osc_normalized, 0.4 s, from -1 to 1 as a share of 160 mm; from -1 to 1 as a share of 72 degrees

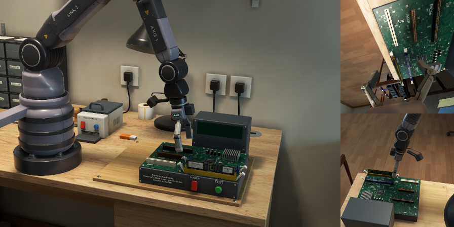R 447 -31 867, 19 1 -98, -1 100 1, 88. Camera 711 -1018 1268, -28 91 -30, 95 31 3

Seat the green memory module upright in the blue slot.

[0.097, -0.061, -0.134, 0.010, -0.002, -0.006, 0.29]
